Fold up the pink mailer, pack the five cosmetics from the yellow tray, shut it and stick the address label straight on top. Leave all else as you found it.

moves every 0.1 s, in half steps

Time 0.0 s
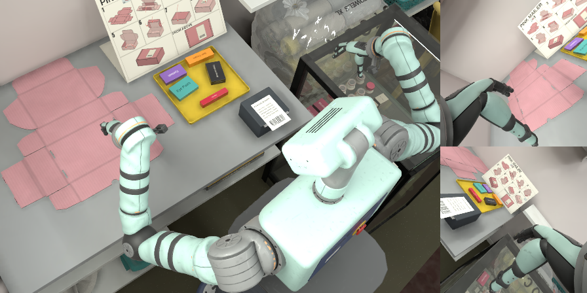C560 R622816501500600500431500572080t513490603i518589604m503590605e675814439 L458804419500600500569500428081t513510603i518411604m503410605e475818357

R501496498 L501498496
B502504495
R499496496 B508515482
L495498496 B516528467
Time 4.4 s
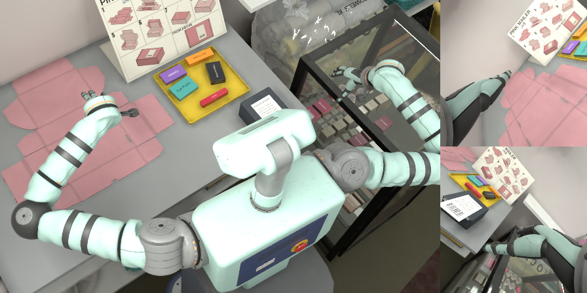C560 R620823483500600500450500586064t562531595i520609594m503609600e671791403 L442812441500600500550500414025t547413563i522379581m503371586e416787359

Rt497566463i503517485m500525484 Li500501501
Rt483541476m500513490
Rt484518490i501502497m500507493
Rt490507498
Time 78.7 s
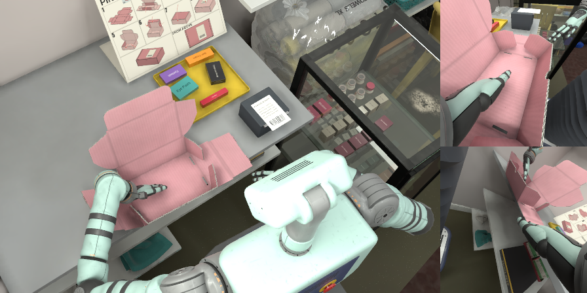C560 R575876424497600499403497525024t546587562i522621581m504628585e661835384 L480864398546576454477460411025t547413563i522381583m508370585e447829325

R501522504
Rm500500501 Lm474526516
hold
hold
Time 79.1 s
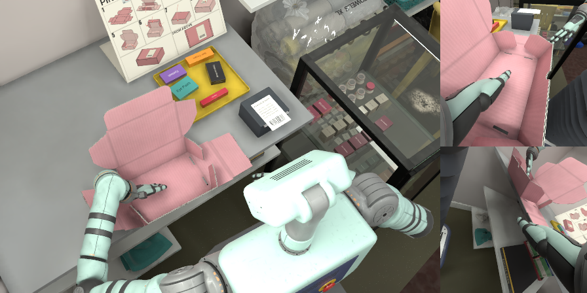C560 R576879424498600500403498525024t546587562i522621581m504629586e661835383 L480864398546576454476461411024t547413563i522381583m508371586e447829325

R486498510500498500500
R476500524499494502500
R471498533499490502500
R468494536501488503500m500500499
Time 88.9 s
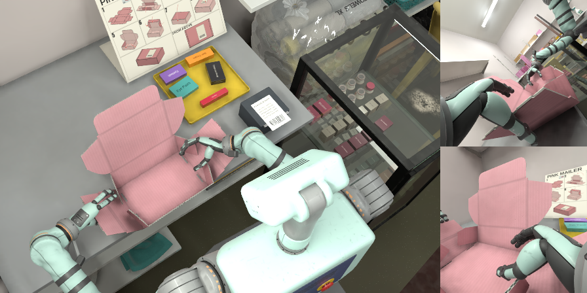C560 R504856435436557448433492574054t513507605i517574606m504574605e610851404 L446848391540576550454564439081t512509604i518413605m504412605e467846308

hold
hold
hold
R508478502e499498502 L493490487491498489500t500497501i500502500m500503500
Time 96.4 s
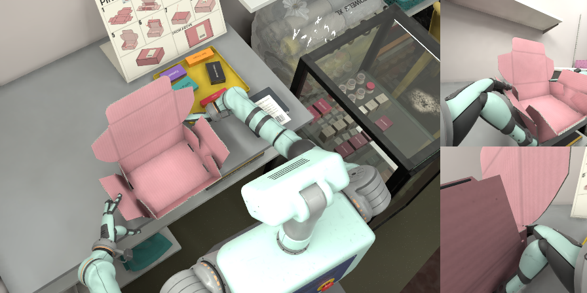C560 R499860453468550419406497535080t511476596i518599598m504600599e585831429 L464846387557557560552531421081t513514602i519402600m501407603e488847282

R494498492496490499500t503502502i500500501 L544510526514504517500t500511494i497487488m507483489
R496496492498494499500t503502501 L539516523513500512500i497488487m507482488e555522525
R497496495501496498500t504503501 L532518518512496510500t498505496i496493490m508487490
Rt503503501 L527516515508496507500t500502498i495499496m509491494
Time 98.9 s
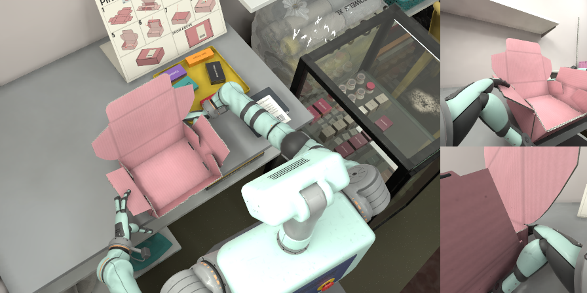C560 R499860455476551418404499528080t515475596i518603596m504604597e579824433 L470851391553555565555537425081t513525595i519397596m504395596e498850285

R507500513507500498500t498499499 L474498482486500479500i499499500
R506500508t499500499 L474494482482500476500t500499500i499500500m501500499
R506498506506502500500t496500500 L472494481482500476500t500496502i499504502m501502500
R507496504506502502500t498501499 L471496478484500476500t500495502i499505502e455484490
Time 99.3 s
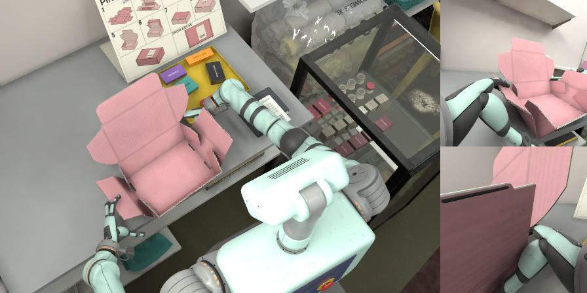C560 R500861457476554419404499528080t513474595i518603595m504604597e579823434 L464851387561553560560519422081t513521597i519398596m502398598e488846281

R507498504506500502500t498501499 L469500478489500480500t500494502i499505502m501503501
R507500504506502502500t501501500 L469504478495500484500t500494502i499504502
R507498504506502502500t502499500i500501500 L471508478496500486500t500495502i500503502m501502501
Rt502505504i500497502m500497501 L476508482495500490500t500495502i500503502m501502501
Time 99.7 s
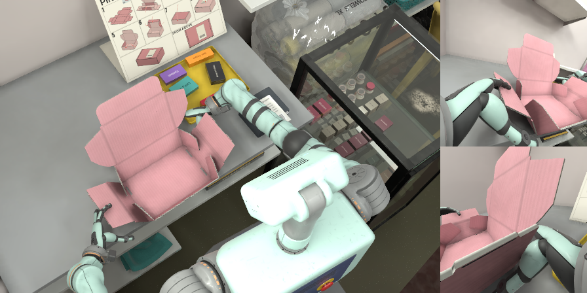C560 R501862459474558423404496529080t512475594i518604595m504604597e581825433 L457852382569546556561504421081t513514600i518404599m503401598e482843279

R504496501502500501500t501513507i500491505m500494502 L485504489497500495500t500495502i500504502m501503502
Rt500500499i501500500m500501499 L494500494499500497500t500494502i499505502m501503502
Rt500496497i500503498 Lt500493502i499506502m500504502
Rt500493496 Lt500493502i499506503m500504502
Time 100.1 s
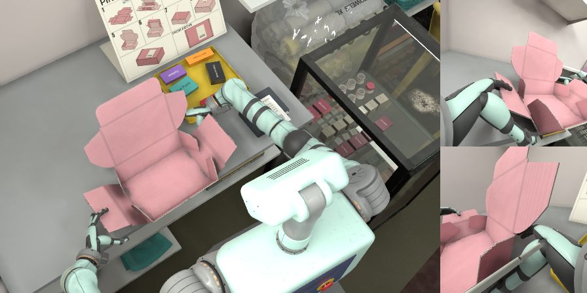C560 R501862459474558423404496529080t513478596i518601596m504603597e581825434 L454853380570545555561500421081t513507602i518408601m503405601e480842278

Lt500511497i500495499m500498501
Lt500513496i500492498m501496500
L501494498i500491496m501495499
L492490491i499494497m501497499
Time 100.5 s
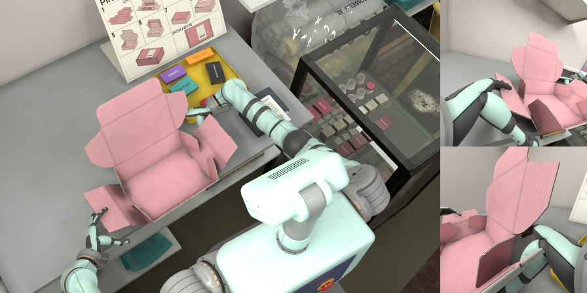C560 R501862459474558423404496529080t513475595i518604595m504604596e581825434 L454852380570545555561500421081t513516600i518403600m503402601e480842278

L485486487
L484486485
L485486487i499500500
L492490491i500501500
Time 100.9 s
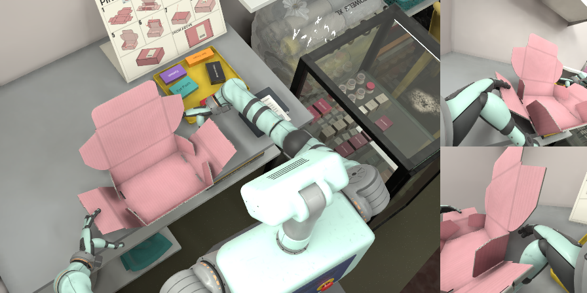C560 R501862459474558423404496529080t513475595i518604595m504604596e581825434 L451850377570545555561500421081t513518599i518400598m503401601e477840276

Li500501501m501501500
R504498499 Li500502501
hold
R504496499502502501500t500502501i500500501m500499501
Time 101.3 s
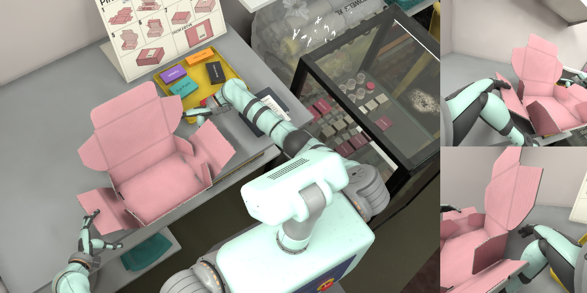C560 R501862459474558423404496529080t513475595i518604595m504604596e581825434 L450850377570545555561500421081t513518599i518401599m503402601e477840276

R519494508506508500500t500505503i500496503m500495503 L506500502i499502500m500501500
R538492518512518502500t500506504i500494504m500494504 L507504504
R560482529517534505500t500510506i500489507m500489507 L509504505
R581468536517546507500i500488507m500489507 L510504503
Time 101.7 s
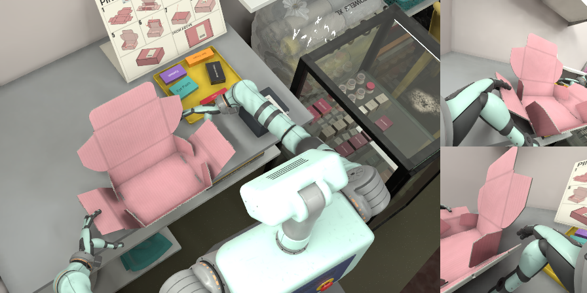C560 R506861463466563430408493539080t513480598i518600598m504600599e595833431 L451851378570545555561500421081t513518599i518404599m503403601e478840277

R583446530512546508500t500506503i500489506m500488505 L508502500m501500500
R570424517507540504500t500504502i500488504m500488502 Li500500501
R540414492502532494500t500505502i500489502m500489501e565498493
R510416461499526483500m500494500e539486508 Li500500501m501500501
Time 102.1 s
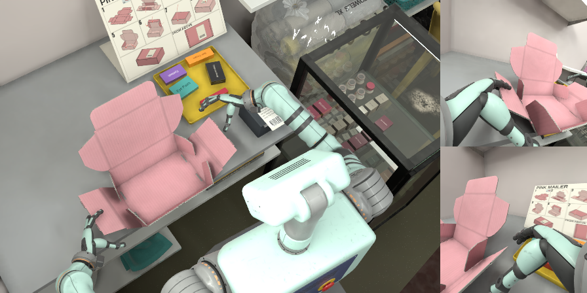C560 R521846468445569453427488567080t512488602i518583605m504584605e616837427 L452852378570545555562500421081t513518599i518403600m503403601e478841277

R478432428501524471500t500509502i500495500m500494500e511482520
R452456404502524465500t500509501i500496500m500495500e472484523
R435478400507518471500t500508501e438492517
R424498401512510476500t500506500e417498506
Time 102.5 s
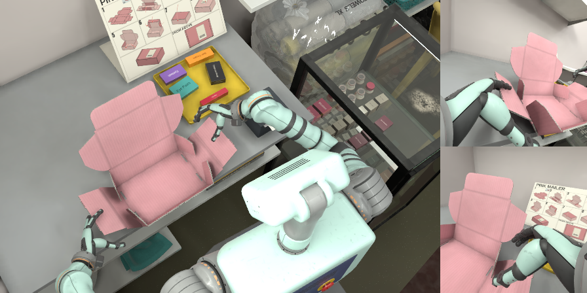C560 R512837450455582464438500579066t513498604i518577605m504577605e611834430 L452852378570545555561500421081t513518599i518403600m504403602e478841277

R419510404513502477500t500504500i500497500m500498500e403502495
R418516408515500479500t501514501i500490500m500495500 Li499500499m501500499
R426536421514500481500t500502500i500499500m500499500
R439560435514498481500i500502500m500501500
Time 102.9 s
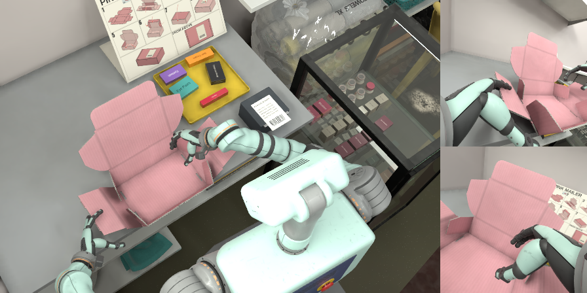C560 R495842431468591475440501580052t513507605i517571605m504574605e590835427 L451852378570545555561500421081t513518599i518404600m504403601e478841277

R453578454511498485500
R470586470507500490500e479498493
R484582483i500501500e498494506
R495576494502500501500e509504499 Lm500500501
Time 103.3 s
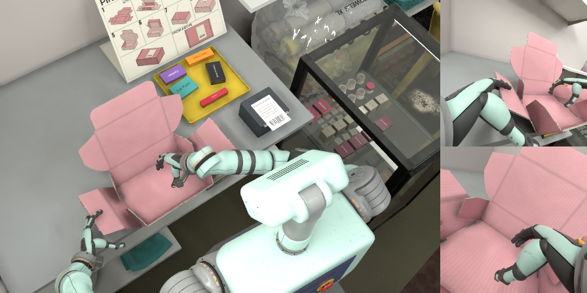C560 R487861423477595481440502580060t513503604i518576605m504576605e584835424 L451852378570545555561500421081t513518599i518403599m504403601e478841277

R503556499
R504536499
R503520499501500503500 L501496498
L497494497
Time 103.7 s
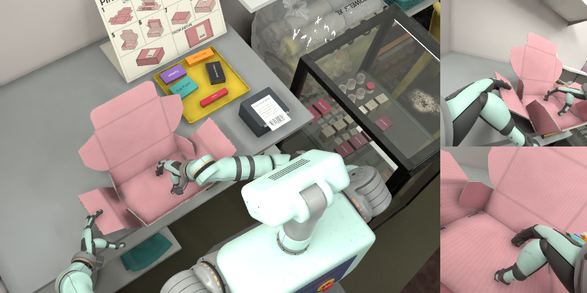C560 R487869423475595483440499580060t513503604i518576605m504576604e585837423 L452852378570545555561500421081t513518599i518403599m503402601e478840277

R503510499 L490490493m500501499
Rm499500502 L483486486
L478484483i500500501m501500499e495494494
Rm499500503 L476484484e493496496
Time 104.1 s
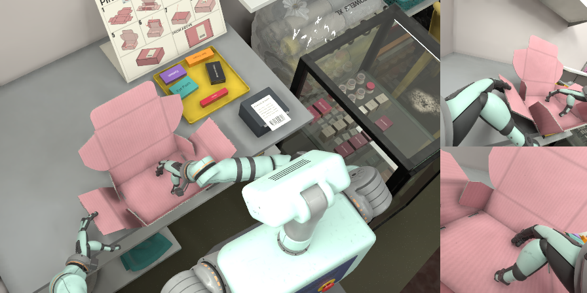C560 R487869423475595484440498580060t513503604i518576605m504576604e586837423 L448850375570545555561500421081t513518599i518403599m503403601e477839276

L478484485
Rm499500503 L479484485
L481486488m500499500
Rm498501502 L486490491i500500499
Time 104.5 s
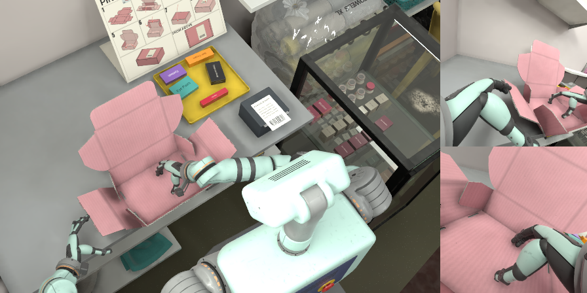C560 R487869423475595484440497580060t513503604i518576605m504576605e586837423 L443847372570545555561500421081t513518599i518403600m504403601e474837275

L493494496
hold
hold
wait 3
L499496504
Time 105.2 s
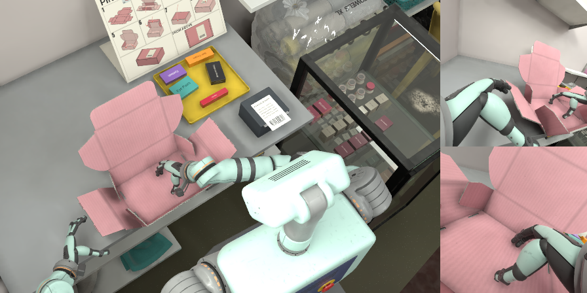C560 R487869423474595484440497580060t513503604i518576605m503576605e586837423 L442846371570545555561500421081t513518599i518403599m504402601e474836274

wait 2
Rm499502502
hold
R502504501 L500500500500498500500t500496502i500503502m500504503
R502488501 L492504498498496499500m500505503
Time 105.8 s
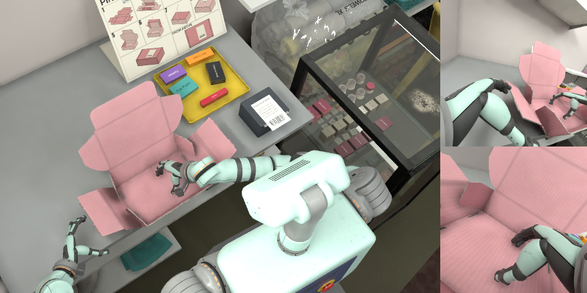C560 R487869423475595484440497580060t513503604i518576605m503576606e586837423 L442846371570545555562500421081t513518599i518404600m504403601e473837275

R503462503 L489512496496494501500t500496502i500503502
R507426504494498498500m500499500e491480516 L490526497496490499500i500504503m500506503
R517402512494498500500t500499500i500501500m501500499e496476526 L495538496495488496500t500498501i500504503
R535396523492500506500m501500498e513478531 L501542498495490496500i500505502
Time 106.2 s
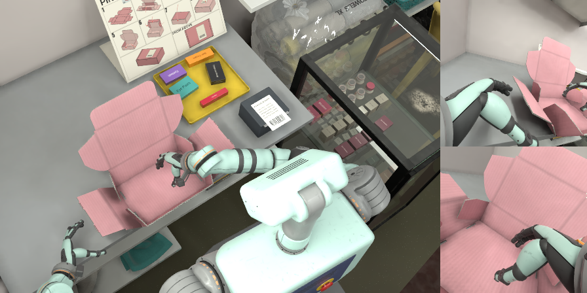C560 R487858424476595481439500579061t513503604i518576605m503577607e585834426 L439851371567546558566498425081t513514601i518407602m504409604e476838275

R552402541490500512500t500495500i500505500m501504499 L504538501497492497500t500497502i500504502
R567422561486500517500t500494500i500506500m500505499 L505524504499498497500t500497502
R576446578484500518500 L510510509502508494500t500494501i500504501m500503500
R583466591483500520500t500498500i500502500 L517504520506520487500t500501500i501500500m500501500
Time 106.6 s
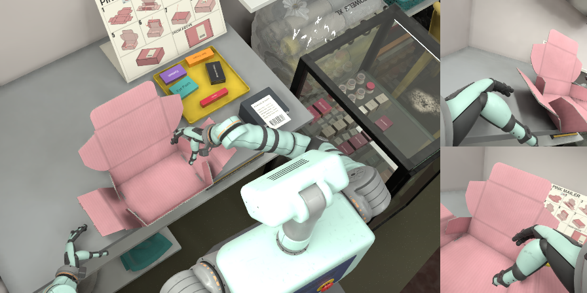C560 R499839434466590473439501579070t513498604i518581605m503581605e598831433 L439859371567544559568494427081t512511603i518411604m504411606e477840277

R586482596483498522500t500498500i500502500m500502500 L520502523509528484500t500498501i500499500
R583492597486494525500 L516500517508522488500t500484504i500509503m500506501
R573504596489488528500i500501500e575502488 L510498509504512493500t501464503i499522504m500512500
R559524594492476531500e543510482 Lt501500500i500501500m500501499
